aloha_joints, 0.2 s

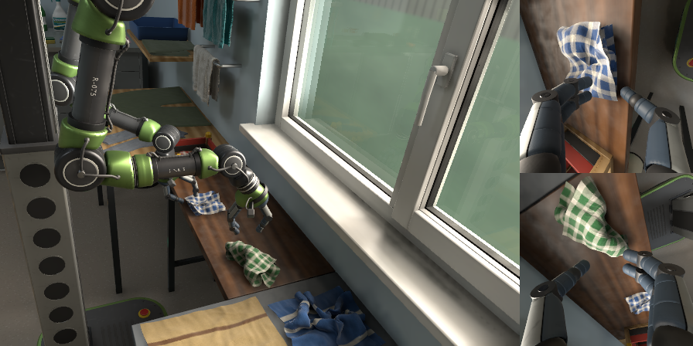R joints 1 -22 112 -10 -51 -156, 394 -231 122, 3 8 -100, -94 34 0, 47, tips 0 -33 145, 12 32 146, -12 31 147. L joints -31 -25 100 2 -79 20, 315 112 33, 57 -10 -82, -81 14 -57, 40, tips 0 29 145, 12 -28 147, -12 -28 146. Torso joints 779. Base. Camera -32 -1077 822, 41 78 -48, 91 -41 10
[-0.535, -0.445, 1.738, 0.029, -1.374, 0.357, 0.32, 0.000, 0.029, 0.145, 0.012, -0.028, 0.147, -0.012, -0.028, 0.146, 0.024, -0.376, 1.959, -0.174, -0.897, -2.731, 0.37, 0.000, -0.033, 0.145, 0.012, 0.032, 0.146, -0.012, 0.031, 0.147, 0.779, 0.000, 0.000, 0.000]

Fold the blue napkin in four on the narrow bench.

[-0.507, -0.418, 1.719, 0.026, -1.383, 0.330, 0.32, 0.000, 0.029, 0.145, 0.012, -0.028, 0.146, -0.012, -0.028, 0.146, 0.024, -0.376, 1.959, -0.174, -0.897, -2.731, 0.37, 0.000, -0.033, 0.145, 0.012, 0.032, 0.147, -0.012, 0.031, 0.146, 0.779, 0.000, 0.000, 0.000]
